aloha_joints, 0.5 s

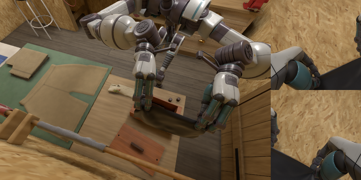R joints 120 8 -68 94 21 -65 69, 823 292 1308, 60 39 -69, 67 22 71, 0, tips 17 55 151, 32 64 154, 5 70 154. L joints 107 79 -51 117 37 -60 62, 770 465 1306, 71 7 -71, -68 -23 -70, 0, tips 23 -54 151, 30 -73 154, 6 -68 152. Torso joints 396. Camera 974 356 1690, -40 -27 -88, -59 81 2
[1.873, 1.374, -0.893, 2.051, 0.644, -1.040, 1.082, 0.00, 0.023, -0.054, 0.151, 0.030, -0.073, 0.154, 0.006, -0.068, 0.152, 2.095, 0.137, -1.179, 1.638, 0.372, -1.141, 1.203, 0.00, 0.017, 0.055, 0.151, 0.032, 0.064, 0.154, 0.005, 0.070, 0.154, 0.396]

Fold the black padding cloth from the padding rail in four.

[1.874, 1.374, -0.893, 2.049, 0.645, -1.040, 1.081, 0.00, 0.025, -0.081, 0.138, 0.029, -0.051, 0.145, 0.007, -0.063, 0.150, 2.096, 0.136, -1.179, 1.637, 0.375, -1.142, 1.201, 0.00, 0.025, 0.082, 0.138, 0.028, 0.044, 0.144, 0.006, 0.060, 0.149, 0.396]
